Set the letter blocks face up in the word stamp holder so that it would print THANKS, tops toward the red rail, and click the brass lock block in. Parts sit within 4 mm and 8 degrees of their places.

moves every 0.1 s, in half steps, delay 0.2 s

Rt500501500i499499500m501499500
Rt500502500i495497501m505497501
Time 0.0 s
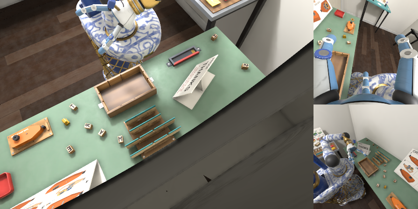C566 R442620371415541468470510595142t500418647i571541647m429541647e524613465

Rt500508503i481489506m519489506
Rt500509502i481489505m519489505
Rt500508502i481489504m519489504
Rt500505501i486492501m519489502
Rt500506500i489494500m519489500
Rt500506500i492496499m519489499
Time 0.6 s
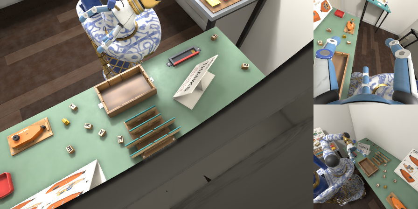C566 R442620371415541468470510595110t500428649i551529652m449529652e524613465

Rt500507500i494496498m519489497
Rt500509499i495497498m516491496
Rt500511499i495497498m512493496
Rt500511498i494497497m507496496
Rt500509498i495497497
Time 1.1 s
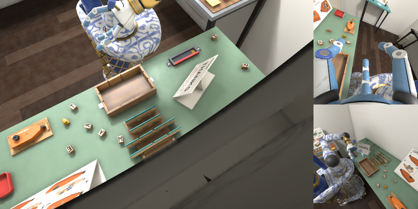C566 R442620371415541468470510595070t500439649i537521651m478513650e524613465

Ri496498498
R500502496t500502499i498499499
R498504490501498498500
R494508478503496493500
R488512467504492484500
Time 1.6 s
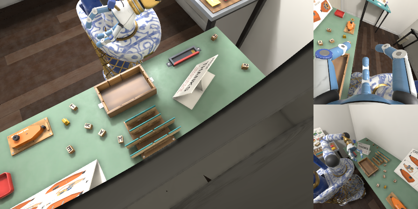C566 R442620371415541468470510595051t500452647i530518647m485509646e525613464

R481520453510486476500
R473528441514480471500
R460538429516474468500
R450548423518470466500
R439556427519466469500e384314395
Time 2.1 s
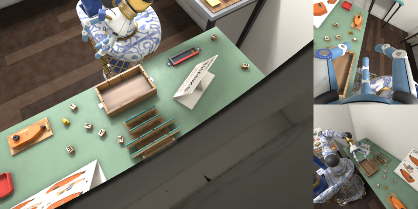C566 R439625361425556465463508592051t500451647i530517647m485509646e524594455

R433562437520464474500e348330393
R426566449523462477500
R420570458525462482500
R429562468522466488500
R448544480516474492500
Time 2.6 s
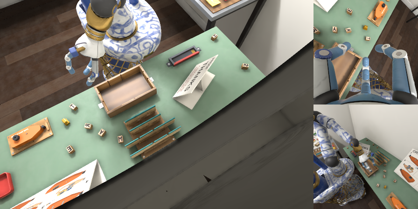C566 R426639345451578461442505581051t500451647i530517647m485509646e493551427

R464530487511482494500
R468528489511484494500
R466528488513486495500
R463530489514484493500
R463532489515484491500
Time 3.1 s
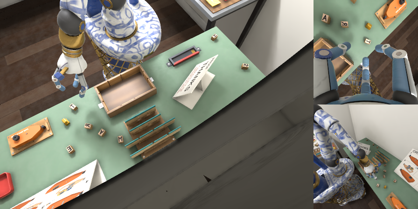C566 R412652339468588466425498566051t500451647i530517647m485509646e463542410

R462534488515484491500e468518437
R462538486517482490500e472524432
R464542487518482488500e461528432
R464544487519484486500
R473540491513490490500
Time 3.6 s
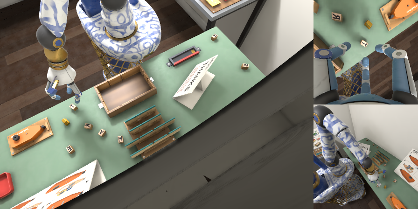C566 R402662335480595476415495552051t500451647i530517647m485509646e453545394

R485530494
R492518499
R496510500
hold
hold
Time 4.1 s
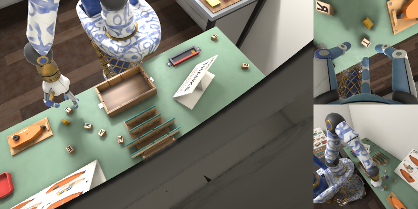C566 R397670333488598484411496545051t500451647i530517647m485509646e446551383

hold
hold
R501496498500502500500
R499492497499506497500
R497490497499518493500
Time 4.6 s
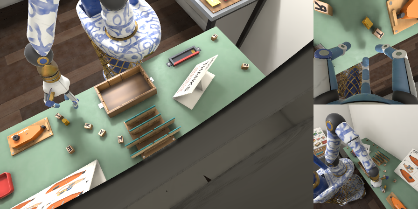C566 R396671333488598483411496545051t500451647i530517647m485509646e445551382

R493492495498530490500
R492492492497544486500
R490494492497556481500
R487494490498566480500
R483498489500572480500
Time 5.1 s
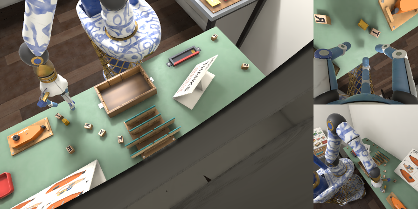C566 R396669332491598484422503563051t500451647i530517647m485509646e446552381

R484500487503576482500
R482504486505576483500
R482508486507576483500
R482510486509576484500
R486512486510566487500
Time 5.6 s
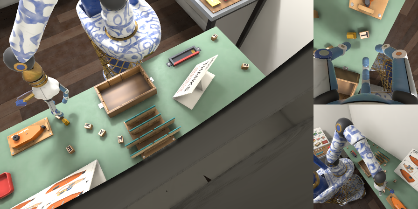C566 R392669329499599489477511597051t500451647i530517647m485509646e446558373

R489512489508550490500
R492510494505534493500
R495508496503522497500
R499506497503512499500
R501504498
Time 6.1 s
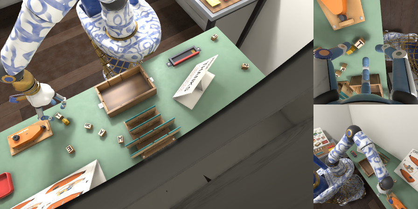C566 R389671326505600495528503596051t500451647i530517647m485509646e446567363

R500502500
hold
hold
R500500500
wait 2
R494502493
R492506488500498500500
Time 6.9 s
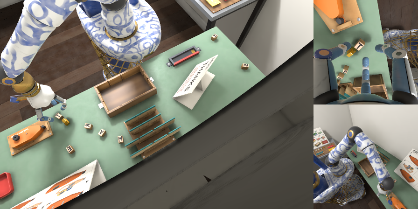C566 R388673326506600496535501594051t500451647i530517647m485509646e446568362

R492516488
R496526494500498500500
R497526497
R498522499
R500514500
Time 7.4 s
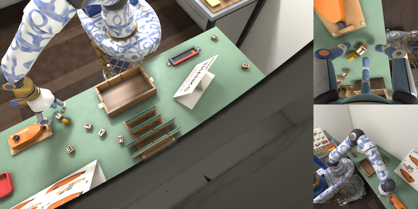C566 R387677324506600497534501594051t500451647i530517647m485509646e444571360

R502508501
hold
hold
hold
Rt500519500m508496500
Rt500518501
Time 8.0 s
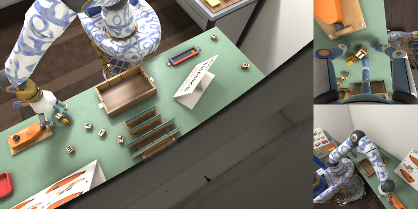C566 R387680324506600497534501594051t500451647i530517647m485509646e443573359

Rt500518500m507496500
Rt500512500
hold
Rt500505499
Rt500506498m502497499
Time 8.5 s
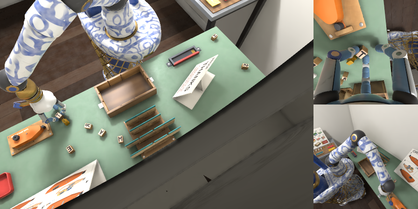C566 R387680324506600497534501594030t500474647i530517647m492505647e443573359

Rt500507497m502496498
Rt500507497m503494498
Rt500507497m503492497
Rm504490496
Rm504488495
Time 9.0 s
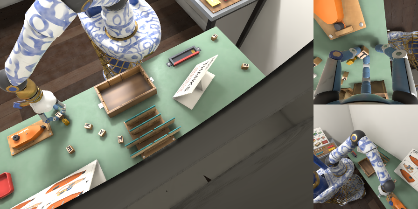C566 R387680324506600497534501594029t500477646i530517647m492506647e443573359

hold
R501492503
R504484506
R513474516498496504500
R523466527501488507500
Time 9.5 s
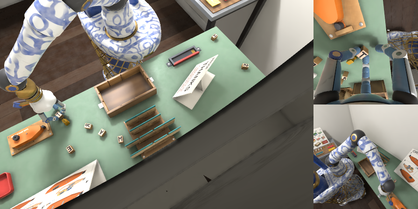C566 R387679324506600497534501594029t500477647i530517647m492505647e443572359

R537460541503476514500
R551460549505464519500
R567462558508452523500
R580464562510444522500
R586470558513440521500
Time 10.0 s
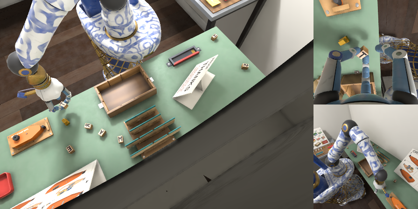C566 R394671332497600497519503598029t500477647i530517647m492505647e453562369

R592474554513438521500
R598480545511438520500
R601486538510438517500
R607490530511438515500e535478588
R607492523510438513500e524484582
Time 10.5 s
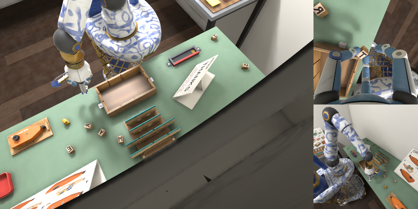C566 R416663347479598498467495594029t500477647i530517647m492505647e470548393

R609494520509438510500e517488574
R610498518508438506500
R610500516509438504500
R610500516508438501500
R610502516509440499500
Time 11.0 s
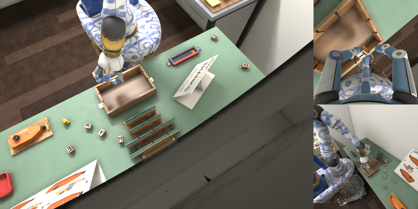C566 R446661353471595490420482557029t500477647i530517647m492505647e476544414

R610504518510440498500
R606506521510440496500
R606506527513438495500
R605506533516440494500
R602506541518440492500
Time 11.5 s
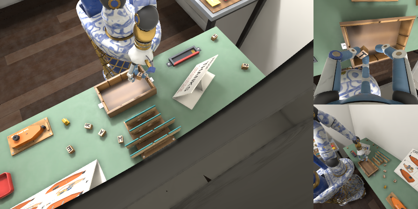C566 R474662358478596483402479505029t500477647i530517647m492505647e475543423

R597508549518442492500
R593508558521442491500
R590510566523444492500
R584512570525448493500
R567514567521462496500
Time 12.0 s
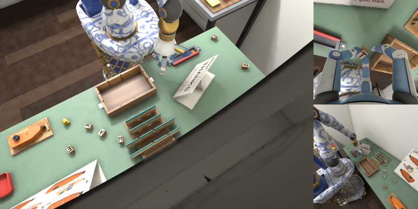C566 R500665371490599490413486452029t500477647i530517647m492505647e475543423

R552516557517476496500
R535516541510488496500
R522514526
R512510514
R504506506
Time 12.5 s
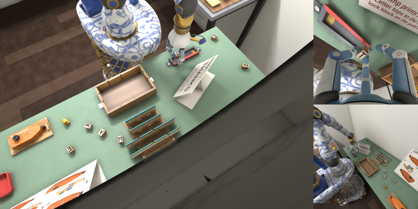C566 R513668385493600501428496430029t500477647i530517647m492505647e480545423

R502504501
hold
hold
hold
R492504499501498498500
R486510498
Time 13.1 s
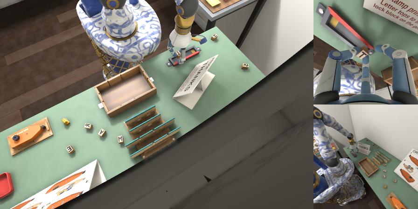C566 R515670387494600502428497430029t500477647i530517647m492505647e482545423

R483516499500496500500
R487520501502496501500
R492522499
R496520498
R498516499
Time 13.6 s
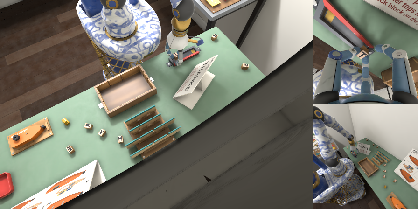C566 R512673387494600503430498429029t500477647i530517647m492505647e483546422

R498512499
R498506499
R498504499
hold
R498500499
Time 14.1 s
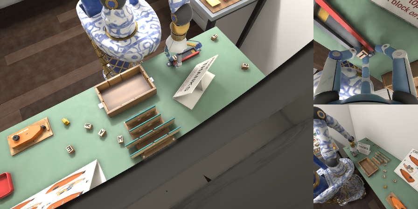C566 R511677387494600503430498429029t500477647i530517647m492505647e486547421

hold
hold
Rt500488500m492504500
Rt500481501
Rt500481500m493505499
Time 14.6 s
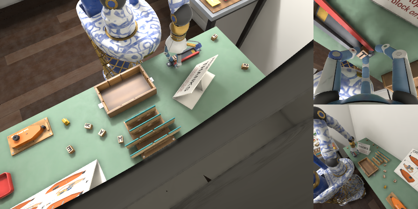C566 R511677386494600503430498429029t500477647i530517647m492504647e486547421

Rt500480499m495504500
Rt500490499m499501500
Rt500497500
hold
hold
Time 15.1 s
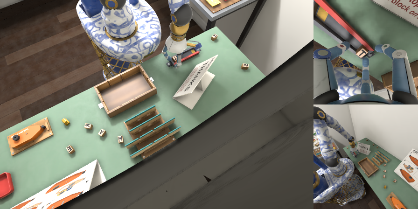C566 R511677386494600503430498429052t500450646i530517647m484509646e486547421

Rm501500500
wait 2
R500492500
R503484499
R506472496502500494500
R514462493507500488500
R525456487516502478500
R538454481524502469500
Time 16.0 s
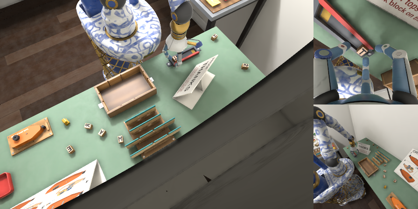C566 R512674386496600503430500429051t500451647i530517647m485509646e483546421

R552448474528502460500
R562442470529502456500
R572436467525504456500
R576432469521504459500
R578430470515504465500
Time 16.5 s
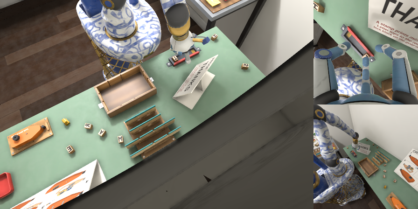C566 R524661382524594523434533433051t500451647i530517647m485509646e475544414

R581430471507506468500
R586432471501506472500
R589436470496506472500
R594444468494508474500e520508500
R591450469492510473500
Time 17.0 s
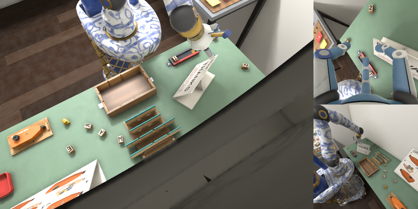C566 R545643374551581530445558440051t500451647i530517647m485509646e476545410

R580460475491510475500
R563470479490508478500
R543480485491506485500
R527488492493506491500
R515494495496504494500
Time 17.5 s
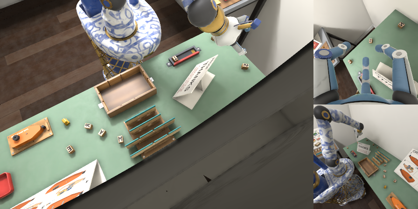C566 R567631367569570521454564439051t500451647i530517647m485509646e480547409

R508496497
hold
R503500499
hold
R500500500
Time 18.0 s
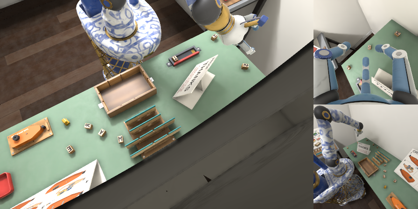C566 R571629365572567517455564438051t500451647i530517647m485509646e481547409

hold
hold
R500504506
R498510514
R496516526497500503500
R495524539491500505500
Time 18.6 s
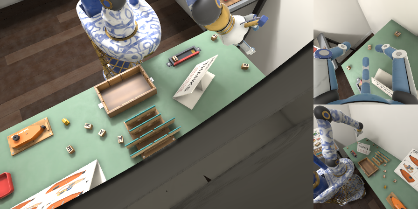C566 R571629366572567517455564438051t500451647i530517647m485509646e481547409

R493534553486502507500
R491544568484504513500
R490552580482502518500
R489556589479502524500
R488558590480502528500
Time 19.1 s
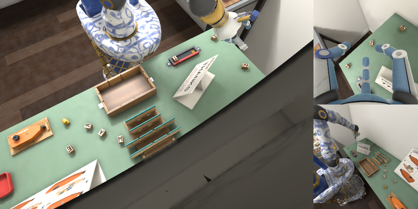C566 R570637377569572510451556434051t500451647i530517647m485509646e477544415

R489560593481500531500
R491560589482500532500
R492562588483500534500e552522589
R493562584486498540500
R493560579487498542500
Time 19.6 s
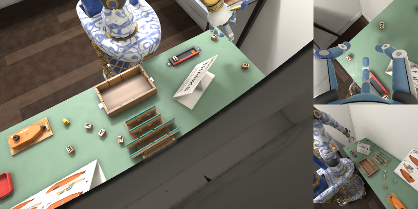C566 R566651397552586497441533427051t500451647i530517647m485509646e479544426

R493554562488500538500
R496548546490502530500
R497538527493500521500
R498526514497500512500
R500514506500500504500
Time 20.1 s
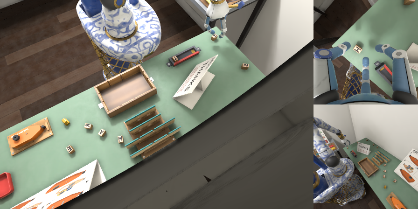C566 R563668417519597485435501424051t500451647i530517647m485509646e493555450

R498508504
hold
hold
hold
R499506497
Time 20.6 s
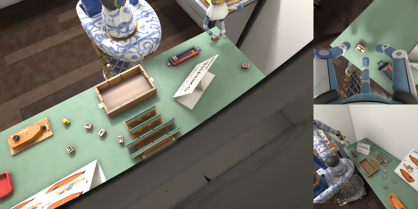C566 R563672419513598484435496424051t500451647i530517647m485509646e497558453

R498514495
R498520495500502500500
R499524497
R499522497
R500518500
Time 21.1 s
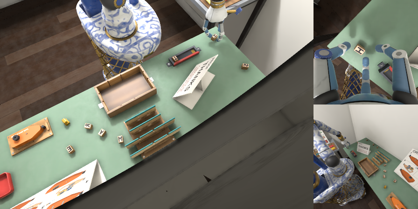C566 R562675418513598484435496424051t500451647i530517647m485509646e498559452

R500512500
R500506500
hold
R500500500
R500500500
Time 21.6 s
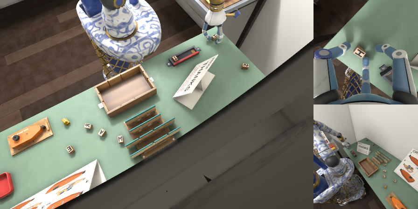C566 R562679418513598484435496424051t500451647i530517647m485509646e501561452

hold
Rt500511500m508495500
Rt500519500
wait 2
Rt500505500
Rt500507499m503496499
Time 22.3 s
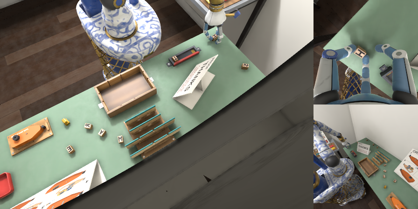C566 R562679418513598484435496424037t500465647i530517647m491505647e501561452

Rt500508498m504494498
Rt500508497m504492498
Rt500508496m504489496
Rt500508496m504487495
hold
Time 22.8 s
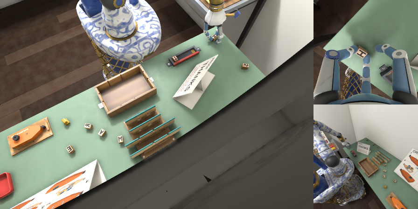C566 R562679418513598484435496424034t500470647i530517647m493507648e501561452

hold
hold
R498492499
R496484498
R490472494501494498500
R481466488499484497500
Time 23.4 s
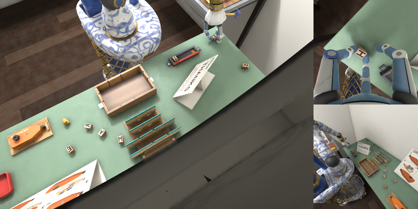C566 R562678418513598484435496424034t500469646i530517647m493505648e500561452

R468464478497470497500
R455468468493458495500
R443472459493446495500
R437474454493440497500
R436476451492438499500
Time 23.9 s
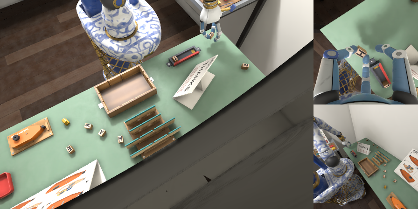C566 R555670413521597485455496411034t500469646i530517647m493505648e491552445

R436478451493436501500
R435480453494436504500
R433484453495436507500
R432492454497436507500
R436502456501438509500
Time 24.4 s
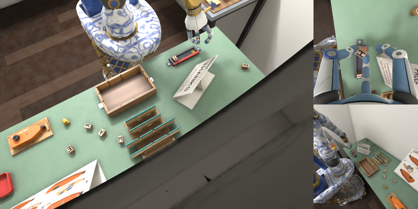C566 R538664401527596494511491401034t500469646i530517647m493505648e474542426

R448512463503446508500
R461518473504456506500
R475520483502472505500
R485518489500484504500
R493514495501492503500
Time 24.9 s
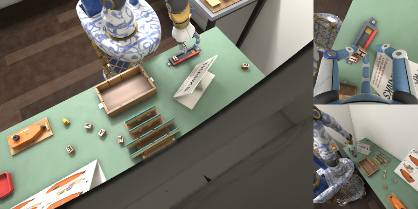C566 R525665392523597507553494415034t500469646i530517647m493505648e469541418

R498510499
hold
hold
hold
R492504494498500499500
R484510491496498498500
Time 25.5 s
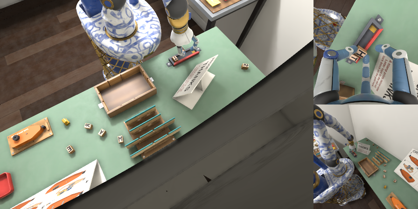C566 R523669391521597510560495420034t500469646i530517647m493505648e472543416

R482520490494498498500
R488528493494498500500
R493530495
R496526498e525510491
R494518498
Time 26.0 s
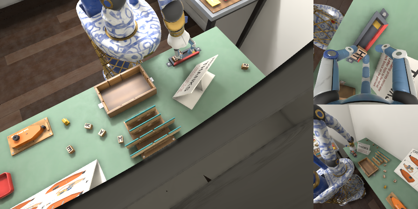C566 R520672389522597507561492421034t500469646i530517647m493505648e473543415

R493512497
R493508497
R494504498
Rt500501501m501498498
Rt500501502m500496497
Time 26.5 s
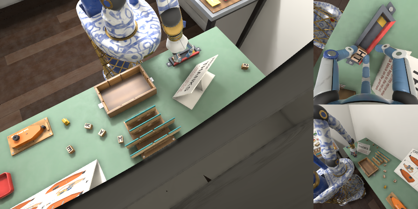C566 R519677389521597506561492421033t500469646i530517647m493505648e477545413

Rt500501503m501494496
Rt500501503m502491496
Rt500490502m494498498
Rt500480500m490501500
Rt500482499m491502499
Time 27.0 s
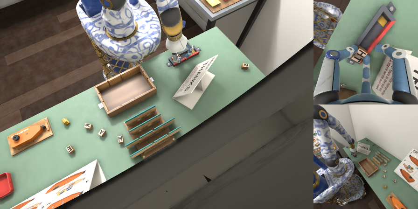C566 R518676389521598507561492421034t500470648i530517647m492507646e477544413

Rt500481499m491505501
R500502500t500487498m499503501
Rt500498500m503504503
Rt500504500m510502501
Rm512502500
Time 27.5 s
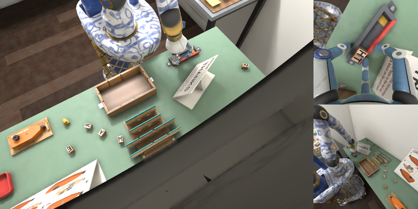C566 R518677389521598506561492421054t500448646i530517647m483508645e477545412

Rm508501501
Rm500500502
Rm493498501
Rm487495500
Rm485492499
